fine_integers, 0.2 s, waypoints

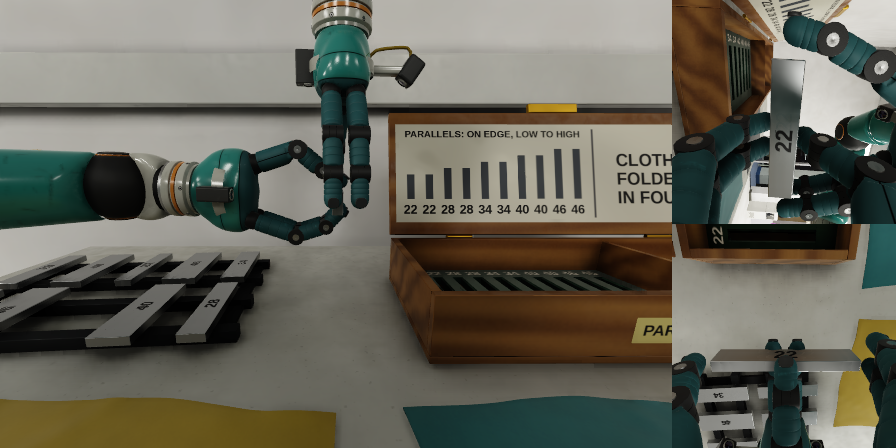R 508 -4 161, 0 1 -100, -100 -6 0, 126, tips 0 -75 146, 12 74 146, -12 74 146. L 506 2 150, 2 -100 -4, 0 -4 100, 15, tips 0 16 144, 12 -16 146, -12 -16 146. Base. Head 0 12. Camera 198 0 184, 98 0 -21, 0 -100 0
50782,-446,16134,-22886,21458,140,12610,0,-7523,14563,1152,7440,14638,-1151,7382,14646,50648,189,15010,16151,97,146,1543,0,1648,14447,1151,-1599,14607,-1152,-1609,14608,0,0,0,-5,2111

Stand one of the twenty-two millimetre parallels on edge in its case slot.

50682,-646,16134,-23165,21158,141,12610,0,-7449,14592,1152,7451,14599,-1152,7388,14640,50657,198,15060,16133,90,156,90,0,-1187,13021,1152,922,13371,-1151,963,13321,1,-13,1,22,2120
